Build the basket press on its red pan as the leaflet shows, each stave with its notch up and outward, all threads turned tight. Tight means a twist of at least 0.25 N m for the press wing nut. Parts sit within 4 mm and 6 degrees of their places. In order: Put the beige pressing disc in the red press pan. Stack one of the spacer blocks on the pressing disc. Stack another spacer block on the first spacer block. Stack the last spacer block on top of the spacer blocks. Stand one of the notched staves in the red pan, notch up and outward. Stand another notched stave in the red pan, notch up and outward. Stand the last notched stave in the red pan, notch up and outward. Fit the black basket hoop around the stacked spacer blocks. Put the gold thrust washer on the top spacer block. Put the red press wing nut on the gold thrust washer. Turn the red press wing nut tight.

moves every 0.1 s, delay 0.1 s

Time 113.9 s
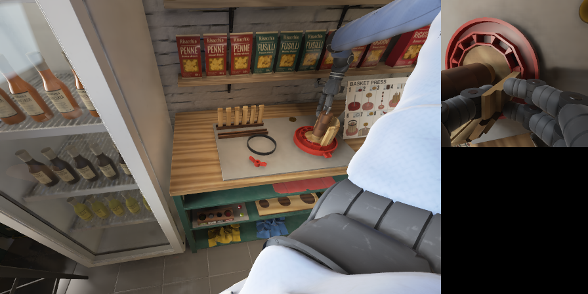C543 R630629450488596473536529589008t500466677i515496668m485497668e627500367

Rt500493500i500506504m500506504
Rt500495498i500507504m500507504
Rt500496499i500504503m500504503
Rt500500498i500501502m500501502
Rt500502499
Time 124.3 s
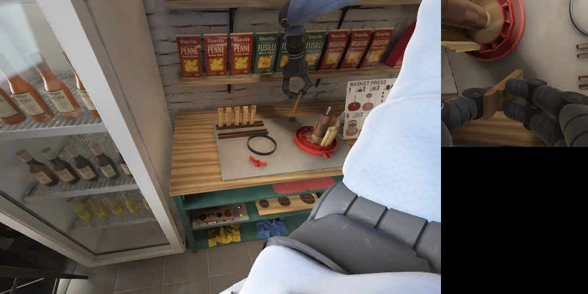C543 R596608460523597494406524525007t500468676i515498669m485498669e608480368

R525505497500539499500e490509512
R527507496501539500500e499514511
R528507495501540499500e502515510
R527509494500539500500e506518509
R525510493500537500500e508516505
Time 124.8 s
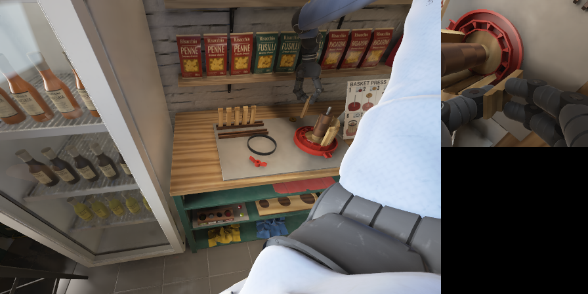C543 R610612458513597479449525582007t500468676i515498669m485498669e609485371

R522511491501532499500e515518502
R516510487501522499500e519517499
R509510485500512500500
R503505490
R500501496
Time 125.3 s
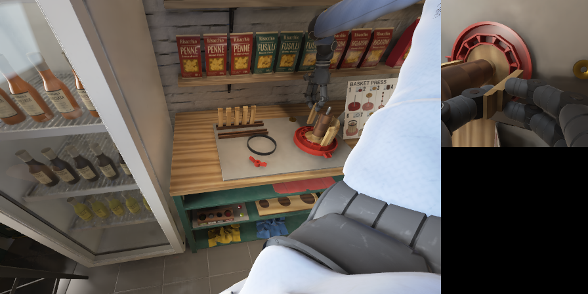C543 R618619453503597476488524596007t500468676i515498669m485498669e618490368

R499498499500500500500
hold
R500499498
R502502496498499500500
R502505494495498501500
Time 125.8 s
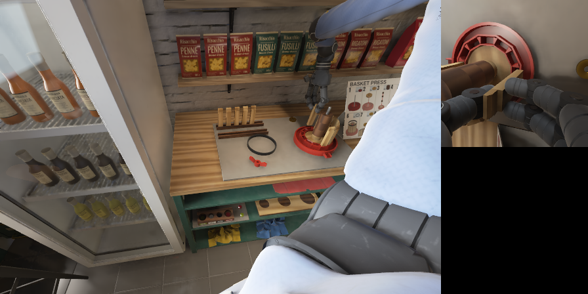C543 R619619453503597475488525596007t500468676i515498669m485498669e617491369

R501508495
R501510496498499501500
R501511496
R500512497
R499512498
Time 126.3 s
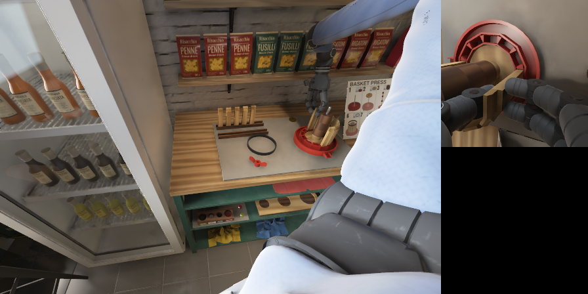C543 R620625451502595470485530594007t500468676i515498669m485498668e616494372

R499510499
R500505499t500500501i500496496m500495496
R500500498t500501500i500494496m500494496
Ri500493495m500493495
Rt500504498i500493495m500493495
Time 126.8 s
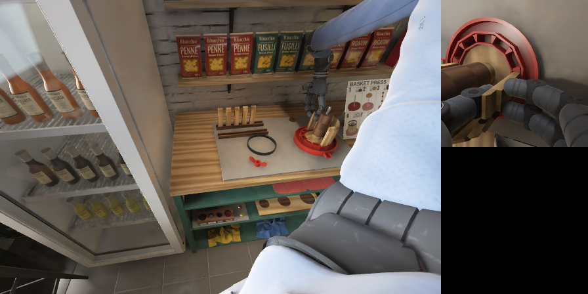C543 R619629451502595470485530594008t500466677i515496667m485496667e616496373

Rt500495499i500502502m500502502
Rt500493499i500505504m500505504
Rt500492500i500508505m500508505
Ri500507504m500507504
Rt500500501i500504503m500504503
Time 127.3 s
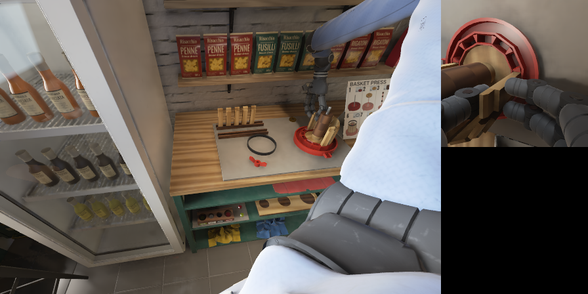C543 R619629451502596471485529594020t500458677i515500670m485500670e616496373

Rt500503501
Rt500505501i500501502m500501502
Rt500503500
Rt500502499m500501501
hold
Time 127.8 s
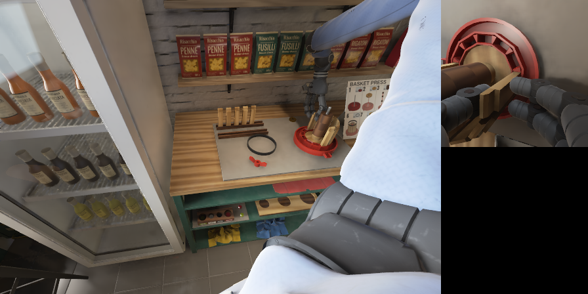C543 R619629451502596470485530594020t500462677i515504674m485504673e616496373

hold
R500487498
R499475498
R497466498500498500500e483482501
R494464498500494499500e475477502
R485466501500484499500e469475504
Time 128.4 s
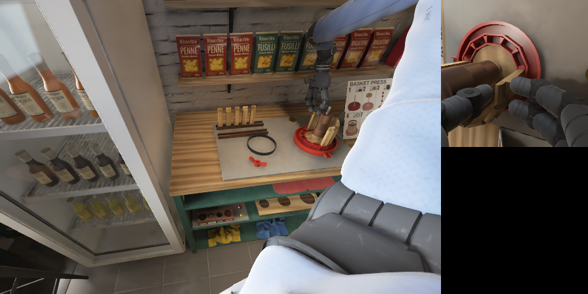C543 R618617451504596471481529594020t500462677i515504674m485504673e612487371

R477472503500474500500e465476505
R471477505500467500500e462475504
R468481504500464500500e463476502
R467482504500463500500e472480499
R468484504501463501500e490490497
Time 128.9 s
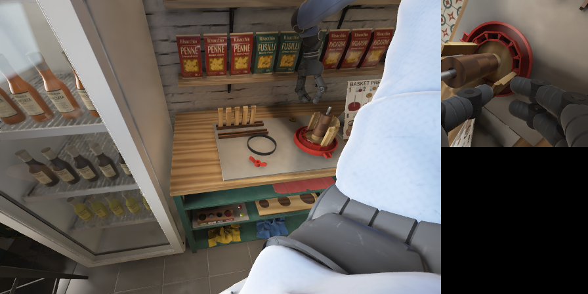C543 R604606454520596478432529567020t500462677i515504674m485504673e595472370

R468486504501462501500e500495496
R469488503500462501500e503497496
R468490503500463501500e508501497
R468492503501463501500e508500496
R469495502500462501500e513504496
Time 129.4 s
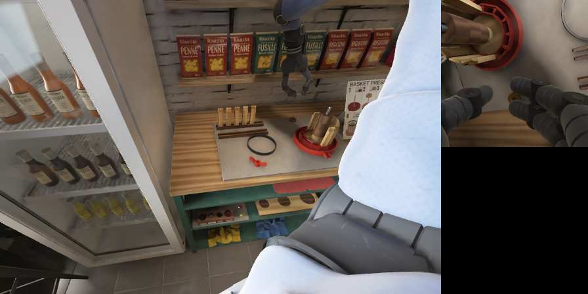C543 R587601457527596497404527506020t500462677i515504674m485504673e597468365

R470497502500462501500e514506497
R471501502500462501500
R470504502500463502500
R469506502500463502500
R470508502500462501500
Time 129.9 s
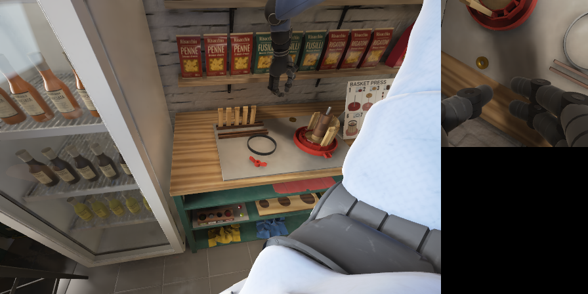C543 R571602460522597515423526442020t500462677i515504674m485504673e601467362

R470510502500462501500
R470512503500462502500
R470514503499462502500
R471516503499463501500
R472519503500465501500e498510510
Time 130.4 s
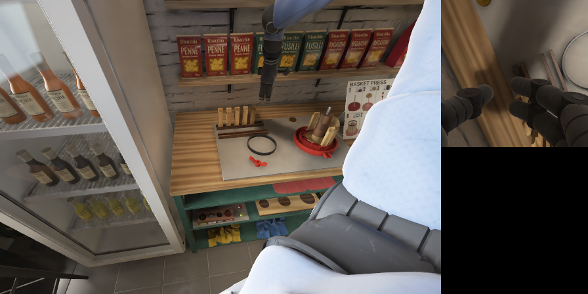C543 R554610463507597523480524405020t500462677i515504674m485504673e600468363

R475522502500469502500e498512512
R483523501500478502500e499515513
R492522500500488501500e501516513
R497513499
R499503498500499501500
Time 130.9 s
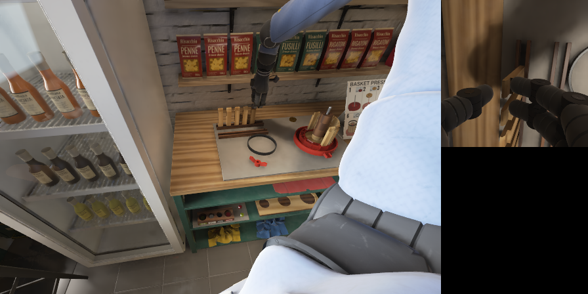C543 R546621464497597524513524404020t500462677i515504674m485504673e599472368

hold
R500497498
R500500498
R500510498501501500500
R500520498502501500500
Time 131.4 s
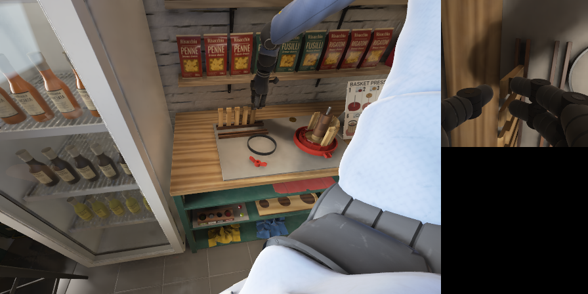C543 R546623464497597524513524404020t500462677i515504674m485504673e600473369

R500525498
R500523499
R500512499
hold
hold
